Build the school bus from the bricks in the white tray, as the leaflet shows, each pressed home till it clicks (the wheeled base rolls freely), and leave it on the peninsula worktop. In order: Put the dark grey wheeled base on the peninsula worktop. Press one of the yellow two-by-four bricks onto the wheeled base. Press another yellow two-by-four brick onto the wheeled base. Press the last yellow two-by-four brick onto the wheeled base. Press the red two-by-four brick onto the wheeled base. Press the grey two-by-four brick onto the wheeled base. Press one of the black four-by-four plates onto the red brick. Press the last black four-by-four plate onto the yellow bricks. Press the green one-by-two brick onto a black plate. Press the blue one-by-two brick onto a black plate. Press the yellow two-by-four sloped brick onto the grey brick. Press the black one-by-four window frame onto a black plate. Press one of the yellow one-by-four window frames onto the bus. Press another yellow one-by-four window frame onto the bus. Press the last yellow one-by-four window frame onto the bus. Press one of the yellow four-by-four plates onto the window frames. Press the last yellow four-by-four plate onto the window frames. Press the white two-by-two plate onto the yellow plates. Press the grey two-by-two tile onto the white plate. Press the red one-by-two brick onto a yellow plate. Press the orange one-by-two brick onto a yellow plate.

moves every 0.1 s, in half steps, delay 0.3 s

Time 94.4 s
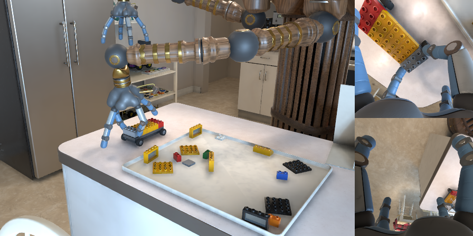C520 R433551672500600500537500407195t500390679i609500679m500609679r391500679e500496752 L456616538512598516578501437060t500539679i631500668m500460679r368500668e553537532

hold
Lt500494499i501500500m500509497
Lt500485495m500522491
Lt500475488i497500502m500536481r503500502
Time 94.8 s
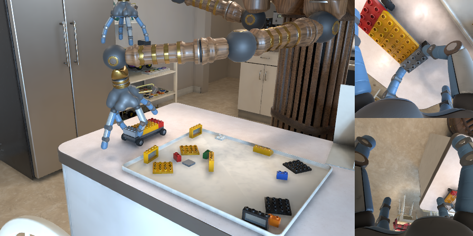C520 R433551672500600500537500407195t500390679i609500679m500609679r391500679e500496752 L456616538513598517578501437060t500539679i631500668m500460679r368500668e552538533

Lt500469484i493500504m500544474r506500503
Lt500470484i492500505m500544474r507500504
L504504501i492500505r508500504
L504512501i492500504r509500505
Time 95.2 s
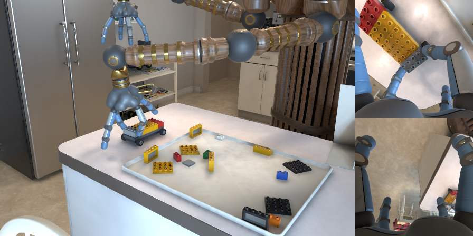C520 R433551672500600500537500407195t500390679i609500679m500609679r391500679e500496752 L456616538513598517578501438058t500538679i632500668m500460679r368500668e552538533

L504518501r508500504
L504522501i496500502r506500503
L503528499i497500501
L503532499
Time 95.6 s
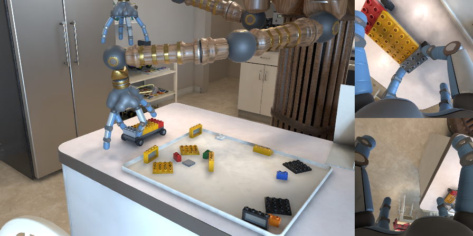C520 R433551672500600500537500407195t500390679i609500679m500609679r391500679e500496752 L456617538513598517578501438056t500537678i622500674m500461678r378500674e552538533

Lt500470484i498500501m499543476
hold
L506516499
L506506499e492500509
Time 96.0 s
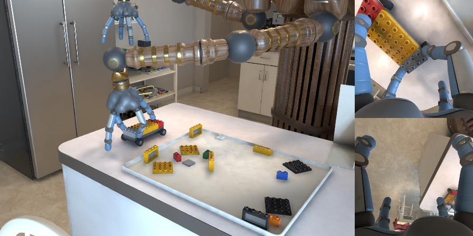C520 R433551672500600500537500407195t500390679i609500679m500609679r391500679e500496751 L456618538513598517578501438056t500537678i616500677m501462677r384500677e551539535

L506498499e493494507
L504494501
L506492502
hold
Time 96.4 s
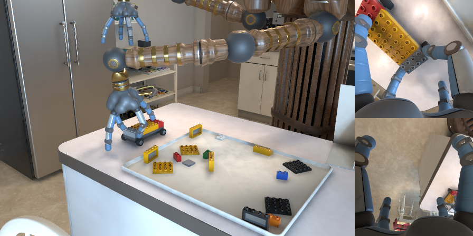C520 R433551672500600500537500407195t500390679i609500679m500609679r391500679e500496751 L456618538513598517578501438056t500538678i616500677m501462677r384500677e551538535

hold
hold
hold
hold
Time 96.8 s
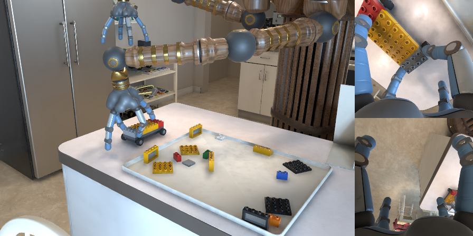C520 R433551672500600500537500407195t500390679i609500679m500609679r391500679e500496752 L456617538513598517578501438056t500538678i616500677m501462677r384500677e552537533

hold
L504496501
hold
hold
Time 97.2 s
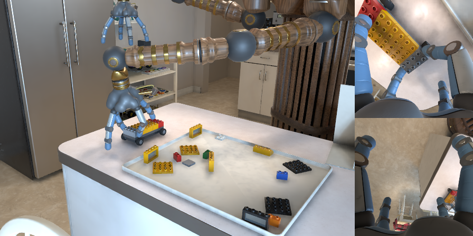C520 R433551672500600500537500407195t500390679i609500679m500609679r391500679e500496752 L456617538513598517578501437056t500538678i616500677m501462677r384500677e552537533

hold
Lt500482492m500525489
Lt500498499m500503499
Lt500501500m500499500
Lt500501500m500499500
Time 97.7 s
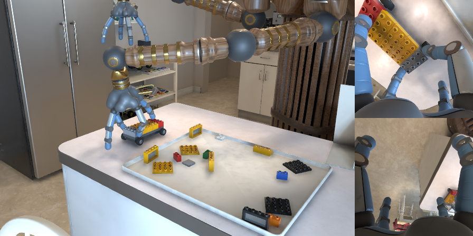C520 R433551672500600500537500407195t500390679i609500679m500609679r391500679e500496752 L456617538513598517578501437056t500538678i616500677m501462677r384500677e552537533

Lt500501500m500499500
Lt500502500m500499500
Lt500503499m500498499
hold
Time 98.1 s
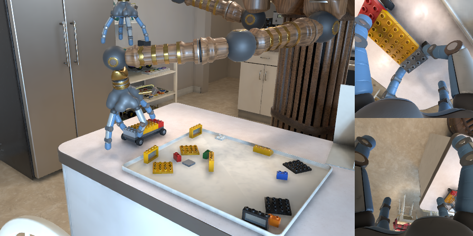C520 R433551672500600500537500407195t500390679i609500679m500609679r391500679e500496752 L456617538513598517578501437062t500540679i616500677m501459678r384500677e552537533

Lt500502500i507500497m500499500r493500497
Lt500502501i517500491m500498501r483500491
Li519500489r478500486
Li516500489r481500487
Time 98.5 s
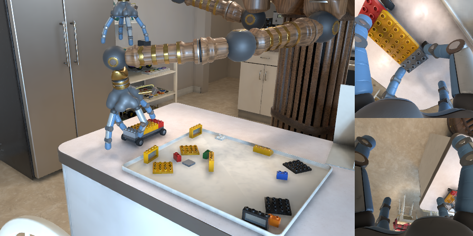C520 R433551672500600500537500407195t500390679i609500679m500609679r391500679e500496752 L456617538513598517578501437065t500543678i616500677m501458678r384500677e552537533

Li513500490r487500490
Li510500492r493500494
Lr496500497
L506488499i503500497m499499501
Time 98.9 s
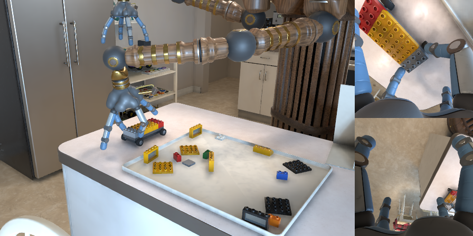C520 R433551672500600500537500407195t500390679i609500679m500609679r391500679e500496752 L456617538513598517578501437069t500545679i635500666m501456678r362500664e552537533

L506470499i502500498
L504456501
L504454501
L506464499
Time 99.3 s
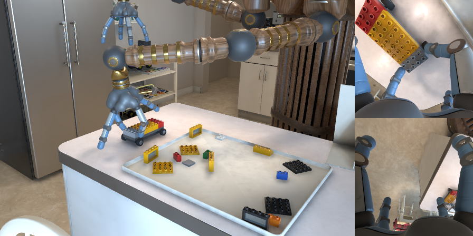C520 R433551672500600500537500407195t500390679i609500679m500609679r391500679e500496752 L456617538513598517578501437070t500545679i644500659m501456678r355500658e552537533

L504482501
L504494501
hold
hold
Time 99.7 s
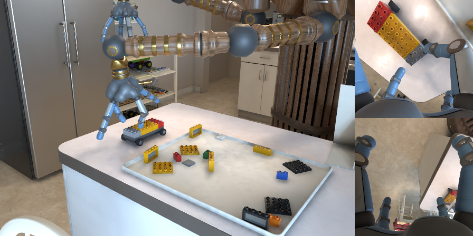C520 R433551672500600500537500407195t500390679i609500679m500609679r391500679e500496752 L456608538513598517578501437071t500545679i646500658m500455679r354500658e553533532

Lt500503501m500498501
Lt500517505m500484504
Lt500540505m500461504
Lt500552500m500448500
Lt500544495m500453495
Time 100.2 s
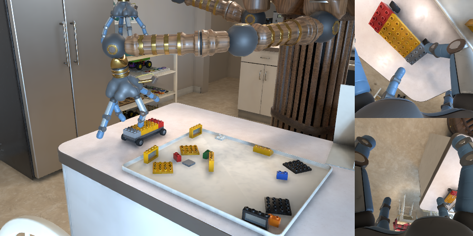C520 R433551672500600500537500407195t500390679i609500679m500609679r391500679e500496752 L456607538513598517578501437072t500546679i646500657m500454680r354500658e553533532

hold
Lt500510497
hold
hold
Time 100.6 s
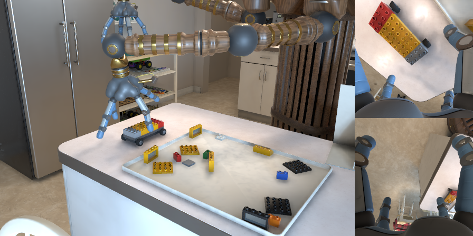C520 R433551672500600500537500407195t500390679i609500679m500609679r391500679e500496752 L456607538513598517578501437165t500594683i646500657m500410684r354500658e553533532

hold
L526498493500502500500t500489500m500505500
L551498483499504502500t500487500m500511500e537500450
L578498472498508503500t500489499m500512500e561496425
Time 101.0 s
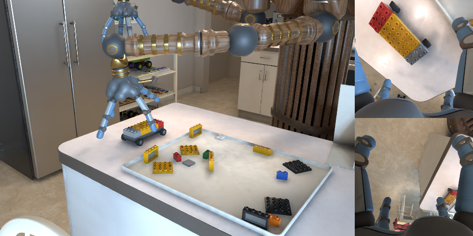C520 R433551672500600500537500407195t500390679i609500679m500609679r391500679e500496752 L456607538513598517578501437195t500610679i646500657m500391679r354500658e553533532

L595498468498510503500t500493500m500511500e577500419
L603498467499510502500t500495500m500511500e586502422
L603498467499510502500t500495500m500511500e585502431
L603498467499510502500t500495500m500511500e588500438
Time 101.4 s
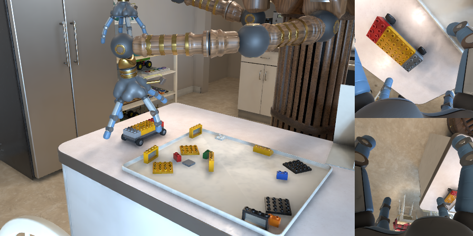C520 R433551672500600500537500407195t500390679i609500679m500609679r391500679e500495752 L466607535512598515576500435177t500597679i646500657m500401679r354500658e562532520

L602500468499510502500t500493500m500511500e588500445
L603500467499510502500t500492500m500511500e583502454
L603498467497512501500t500492500m500512500e589500458
L603498467499512502500t500492500m500512500e589496462
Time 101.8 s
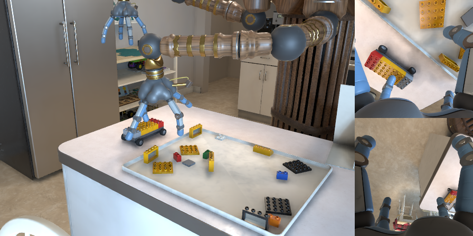C520 R433551672500600500537500407195t500390679i609500679m500609679r391500679e500496752 L488607527510599512571501429156t500590679i646500657m500415679r354500658e584531502

L603502467499510502500t500492500m500512500
L603496467497510501500t500492500m500512500
L602496468497510501500t500492500m500512500
L602498468499510502500t500491500m500512500e594496485
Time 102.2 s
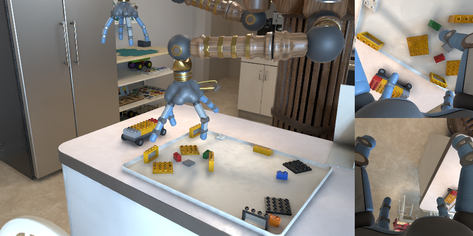C520 R433551672500600500537500407195t500390679i609500679m500609679r391500679e500497751 L510608520509599509564501423131t500580679i646500657m500429679r354500658e606530491

L602498468499510502500t500489500m500512500e599494488
L602500468497510501500t500488500m500512498e595496493
L602502468497510501500t500488500m500506500e599500498
L600496467498510503500t500487499m500505498e600494503
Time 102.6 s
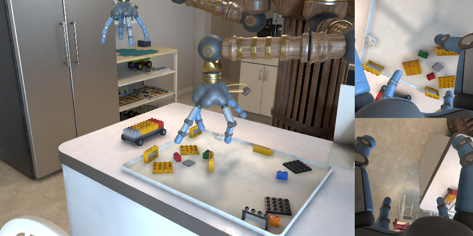C520 R433551672500600500537500407195t500390679i609500679m500609679r391500679e500496751 L532607512507600506558501419106t500569679i646500657m500444679r354500658e629529486

L600496467498512503500t500487498
L603500469499512502500t500497499i499500501m500508497
L601498470499510502500t500491497i494500505m500518493r504500504
L599498469498510503500t500498500i501500500m500499500r500500499e600494527
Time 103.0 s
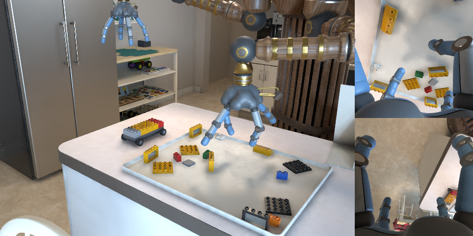C520 R433551672500600500537500407195t500390679i609500679m500609679r391500679e500496751 L554607505504600503551500414080t500553679i646500657m500454678r354500658e654528485

L599500469498510503500t500498499r499500499e598492533
L598500471497508501500t500501500e594496535
L591504473497508501500i501500499e583500537
L564514482499506502500e557504530
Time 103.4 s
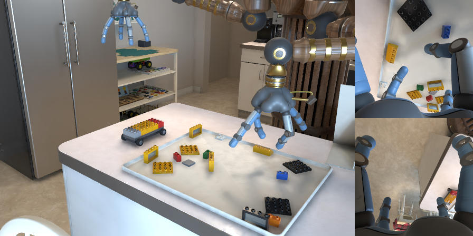C520 R433551672500600500537500407195t500390679i609500679m500609679r391500679e500496751 L576608497502600502543501410058t500543677i643500660m500466673r357500660e679528490

L535522490500504500500e525510514
L514516497
hold
hold
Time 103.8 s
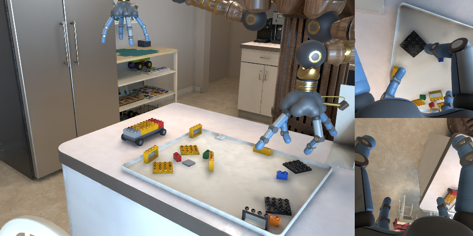C520 R433551672500600500537500407195t500390679i609500679m500609679r391500679e500496751 L594609491500600500538500408068t500544677i646500657m500457676r354500658e699528499

hold
hold
hold
L499498502
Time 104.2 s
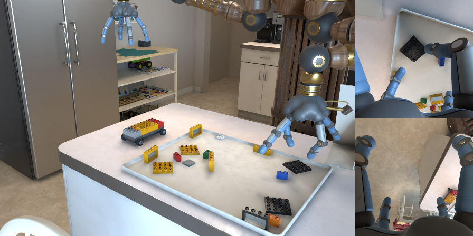C520 R433551672500600500537500407195t500390679i609500679m500609679r391500679e500497751 L596612490500600500537500407069t500544677i646500657m500456676r354500658e700529500

L498498503
hold
hold
hold
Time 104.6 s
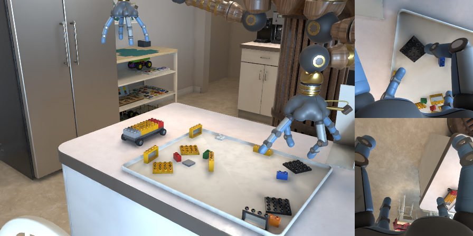C520 R433551672500600500537500407195t500390679i609500679m500609679r391500679e500497751 L597612490500600500537500407069t500544677i646500657m500456676r354500658e700529500

L501520503
L501542503
L501550503
L501546503
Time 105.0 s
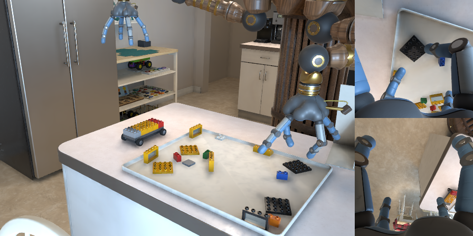C520 R433551672500600500537500407195t500390679i609500679m500609679r391500679e500497751 L596612491500600500537500407069t500544677i646500657m500456676r354500658e699529499

L501538503
L502528504t500497496m500502496
L501516503t500495493m500505493
L501508503t500495494
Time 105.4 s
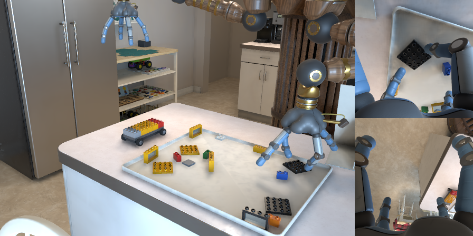C520 R433551672500600500537500407195t500390679i609500679m500609679r391500679e500497751 L596623491500600501537500407069t500544677i646500657m500456676r354500658e699535499

L501506503t500495493m500505493
L502504501t500495494m500505494
L502502501t500497499m500501500
Lt500500503i497500502m500503501r503500502
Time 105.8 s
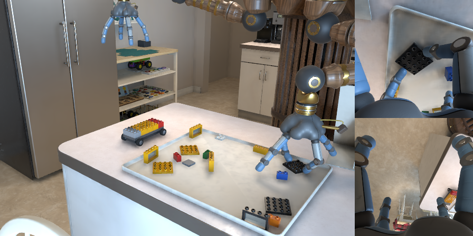C520 R433551672500600500537500407195t500390679i609500679m500609679r391500679e500497751 L596627491500600500537500407059t500539670i646500657m500461670r354500658e698538499

Lt500499503i493500506m500504501r507500506
L502500501i493500506r508500506
L502500501i493500506r508500506
L502498501i492500506m500504499r508500506
